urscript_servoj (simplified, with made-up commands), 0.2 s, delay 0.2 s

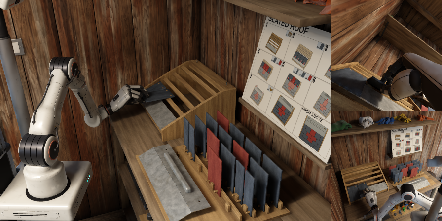R joints -84 48 105 91 -115 16, 364 655 113, 85 42 -31, 28 13 95, 1, tips 21 53 178, 33 76 178, 10 76 177, -15 61 80, -31 59 72. Torso joints 463. Base. Camera 647 -1070 928, -9 88 -46, 100 8 -4
servoj([-1.4586, 0.8449, 1.8248, 1.5910, -2.0004, 0.2772])
rq_move(253)
set_thumb([0.021, 0.053, 0.178])
set_index([0.033, 0.076, 0.178])
set_middle([0.010, 0.076, 0.177])
set_ring([-0.015, 0.061, 0.080])
set_little([-0.031, 0.059, 0.072])
set_torso([0.463])
set_base([0.000, 0.000, 0.0000])

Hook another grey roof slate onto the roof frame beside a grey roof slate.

servoj([-1.4651, 0.8357, 1.8213, 1.5955, -1.9537, 0.2371])
rq_move(255)
set_thumb([0.023, 0.075, 0.169])
set_index([0.031, 0.068, 0.174])
set_middle([0.008, 0.067, 0.172])
set_ring([-0.015, 0.062, 0.079])
set_base([0.000, 0.000, 0.0001])
